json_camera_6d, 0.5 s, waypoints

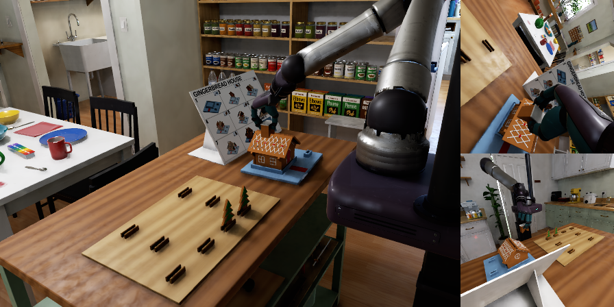R 119 -92 1225, 22 73 65, -85 -18 49, 24, tips 15 26 124, 24 65 125, 6 65 125, -10 43 56, -22 42 51. Base. Camera 629, -4 -91 -41
{"arm": {"position": [0.119, -0.092, 1.225], "rotation": [-0.472, 0.658, -0.587, -0.854, -0.176, 0.489], "gripper": 0.024, "thumb": [0.015, 0.026, 0.124], "index": [0.024, 0.065, 0.125], "middle": [0.006, 0.065, 0.125], "ring": [-0.010, 0.043, 0.056], "little": [-0.022, 0.042, 0.051]}, "base": [0.000, 0.000, 0.000]}

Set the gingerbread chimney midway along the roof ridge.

{"arm": {"position": [0.150, -0.112, 1.319], "rotation": [-0.466, 0.661, -0.588, -0.859, -0.180, 0.479], "gripper": 0.009, "thumb": [0.016, 0.038, 0.122], "index": [0.023, 0.060, 0.125], "middle": [0.006, 0.059, 0.123], "ring": [-0.010, 0.044, 0.055], "little": [-0.021, 0.042, 0.051]}, "base": [0.000, 0.000, 0.000]}
